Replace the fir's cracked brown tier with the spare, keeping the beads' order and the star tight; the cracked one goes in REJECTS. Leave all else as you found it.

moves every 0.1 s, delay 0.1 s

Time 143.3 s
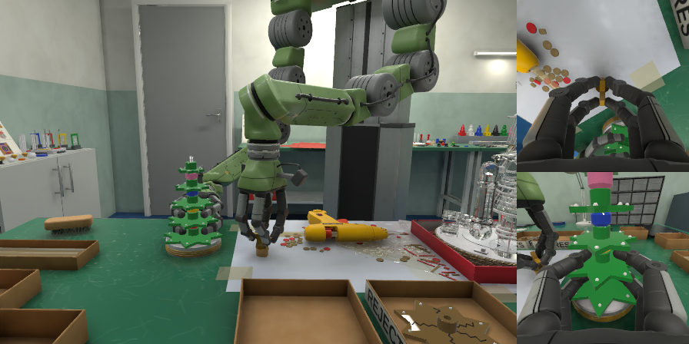C510 R467553406504506400400500496030t518477646i518523646m482522646r482477647e512511516 L502555395500600499437499422003t519509646i518490646m482490646r482509646e565487439

L500485500m500516493
L500473500
Rm500504501r500499500 L500462500
L500455500
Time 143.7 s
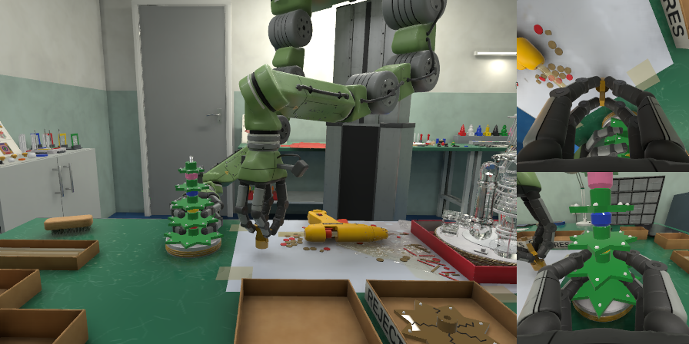C510 R467553406504506400400500496030t518477646i518523646m482522647r482477647e512511516 L502549395499600499437499422003t519509646i518490646m482490646r482509646e566485439

Rm500505501 L500454500
L500453500
Re500501500 L500452500e496473497
L500453500
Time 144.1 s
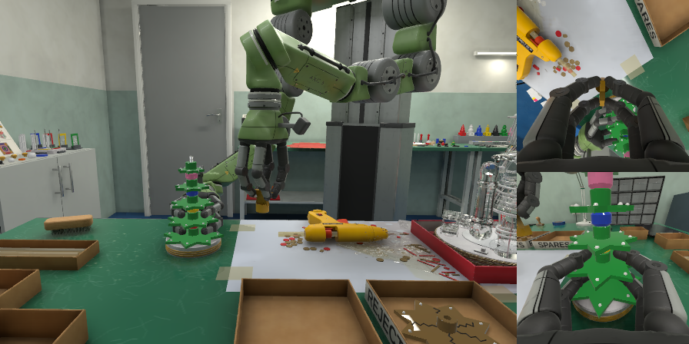C510 R467553406504506400400500496030t518477646i518523646m482522647r482477647e512511516 L502531395499600499437499422003t519509646i518490646m482490646r482509646e565478439

L499454500
L496455500500496499500e491478495
Rr500498500 L492458501500491499500
L486469503501483500500
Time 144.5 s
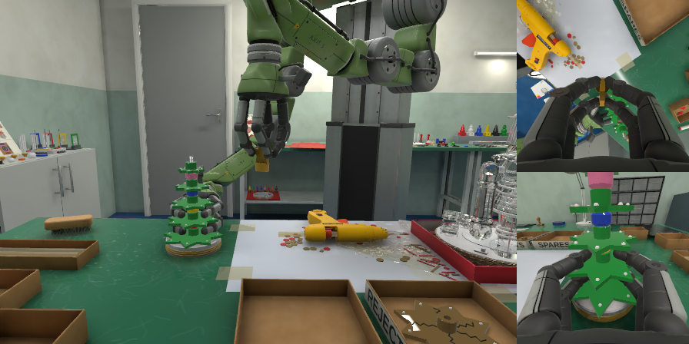C510 R467553406504506400400500496030t518477646i518523646m482522647r482477647e512511516 L502511395499600499438499421003t519509646i518490646m482490646r482509646e563468438

L480480504501475500500
Rm500505500 L475490505500469500500
L472496505500466500500e479494496
Rm500506501r500498501 L472501505500465500500e479494496
